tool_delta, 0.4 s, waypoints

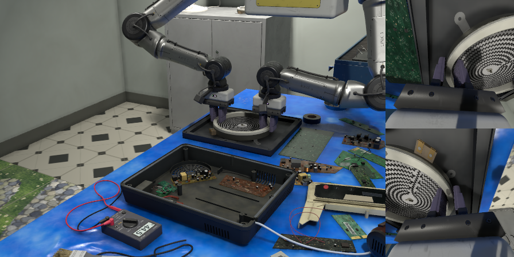R 73 525 1385, 0 100 0, -86 0 52, 19. L 231 525 1293, 0 100 0, -86 0 52, 22. Camera 566, -1 38 93, 100 3 0

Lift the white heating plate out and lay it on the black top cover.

R499499499500500500517 L502499498500500500514
